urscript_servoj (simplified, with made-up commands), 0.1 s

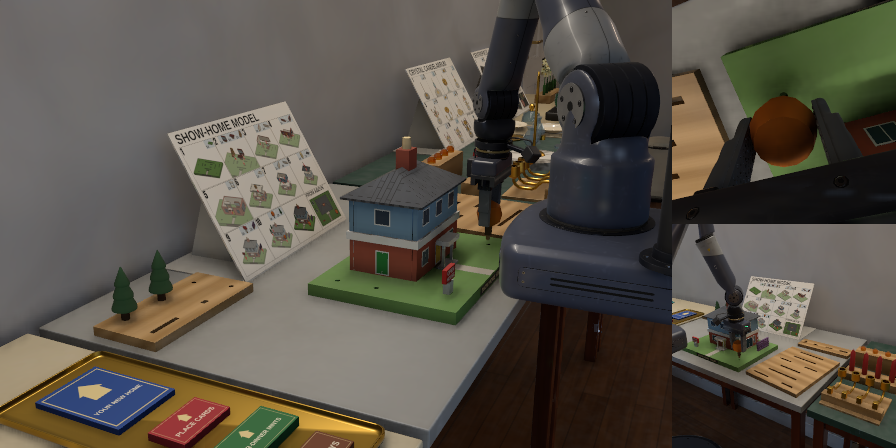R joints 48 45 113 1 22 -47, 289 -249 80, 1 0 -100, 3 100 0, 48. Torso joints 591. Base. Camera -77 1117 509, 44 -85 -30, -89 -45 -1
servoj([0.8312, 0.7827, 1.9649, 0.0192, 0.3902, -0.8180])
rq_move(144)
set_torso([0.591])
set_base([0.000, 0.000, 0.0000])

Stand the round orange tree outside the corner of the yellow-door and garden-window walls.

servoj([0.8305, 0.7967, 1.9632, 0.0198, 0.3777, -0.8181])
rq_move(167)
